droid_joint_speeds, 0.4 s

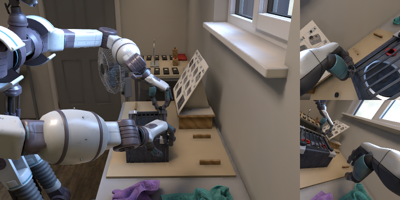R joints 88 76 -99 113 129 -11 -55, 631 -267 1036, 32 35 -88, 59 66 47, 36, tips 21 29 153, 34 86 155, 9 86 154. L joints 90 56 -95 122 40 -66 72, 631 164 1022, 4 0 -100, -99 10 -4, 15, tips 21 -39 153, 34 -74 154, 9 -73 154. Torso joints 552. Base. Camera 607 -1193 1588, -2 93 -37, 100 1 -3

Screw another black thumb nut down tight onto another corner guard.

[0.00, 0.00, 0.00, 0.00, 0.00, 0.00, 0.00, 0.69, 0.000, 0.000, 0.000, 0.000, 0.000, 0.000, 0.000, 0.000, 0.000, -0.01, 0.00, 0.00, -0.01, -0.01, 0.01, 0.00, 1.00, 0.000, 0.000, 0.000, 0.000, 0.000, 0.000, 0.000, 0.000, 0.000, 0.000, 0.000, 0.000, 0.000]
